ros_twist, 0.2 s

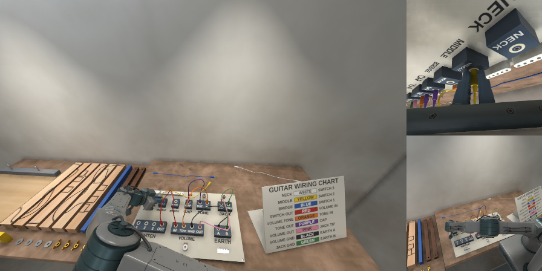R 460 419 57, 46 -48 -75, 71 70 -1, 10. Base. Camera 11 154 770, 85 5 -53, 6 -100 0

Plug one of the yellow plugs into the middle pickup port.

twist: {linear: {x: 0.003, y: -0.003, z: 0.000}, angular: {x: 0.02, y: -0.01, z: 0.01}}
gripper: {position: 0.000}
cmd_vel: {linear: {x: 0.000, y: 0.000}, angular: {z: 0.00}}
